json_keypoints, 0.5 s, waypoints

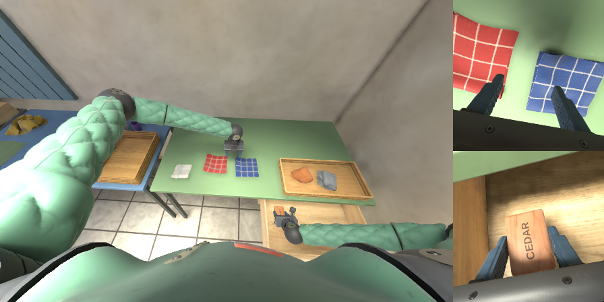R 396 -327 708, 64 -3 -76, -5 -100 0, 55. L 693 -45 897, 0 0 -100, -3 -100 0, 69. Base. Head 0 52. Camera 138 -5 1665, 61 0 -79, 0 -100 0
{"right": {"points": [318.4, -322.8, 800.2, 397.5, -289.2, 708.4, 393.7, -364.3, 708.5]}, "left": {"points": [693.2, -45.3, 1016.5, 692.3, -89.6, 896.5, 694.6, -0.9, 896.6]}, "base": [0.0, 0.0, 0.000], "head": [0.001, 0.908]}

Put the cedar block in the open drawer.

{"right": {"points": [326.2, -323.4, 792.0, 404.8, -297.7, 700.1, 401.7, -357.3, 700.2]}, "left": {"points": [693.0, -45.4, 1016.7, 692.1, -89.6, 896.6, 694.4, -1.0, 896.7]}, "base": [0.0, -0.1, 0.000], "head": [0.003, 0.908]}
